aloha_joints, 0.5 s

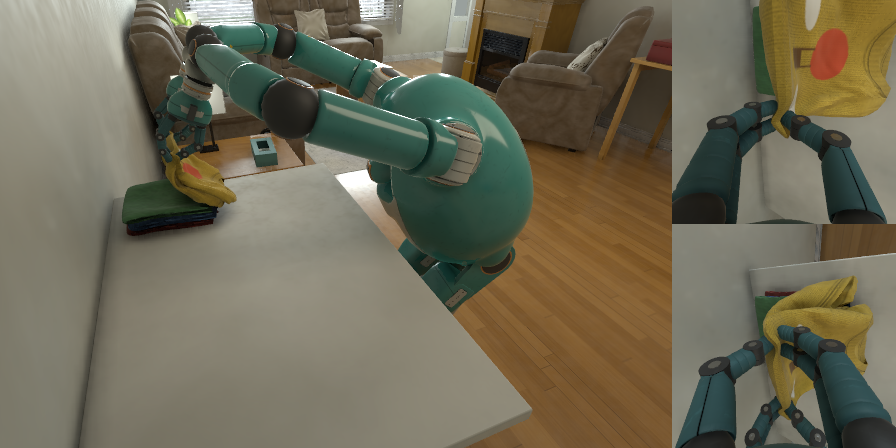R joints 134 56 -84 82 -87 76 45, 661 -98 184, 44 11 -89, -88 -17 -45, 1, tips 0 -19 144, 12 0 145, -12 0 146. L joints 136 42 -81 78 -95 88 -105, 640 24 184, 45 6 -89, -88 -15 -46, 1, tips 0 4 144, 12 -13 147, -12 -14 146. Torso joints 366. Base. Camera 426 900 555, -14 -82 -56, -99 17 0
[2.377, 0.730, -1.419, 1.354, -1.663, 1.530, -1.831, 0.00, 0.000, 0.004, 0.144, 0.012, -0.013, 0.147, -0.012, -0.014, 0.146, 2.346, 0.985, -1.467, 1.433, -1.527, 1.327, 0.789, 0.01, 0.000, -0.019, 0.144, 0.012, 0.000, 0.145, -0.012, 0.000, 0.146, 0.366, 0.000, 0.000, 0.000]

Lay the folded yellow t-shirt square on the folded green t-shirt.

[2.363, 0.723, -1.424, 1.323, -1.672, 1.513, -1.856, 0.00, 0.000, -0.016, 0.133, 0.012, 0.004, 0.139, -0.012, 0.003, 0.139, 2.333, 0.962, -1.471, 1.399, -1.542, 1.310, 0.777, 0.00, 0.000, 0.000, 0.136, 0.012, -0.013, 0.138, -0.012, -0.016, 0.138, 0.366, 0.000, 0.000, 0.000]
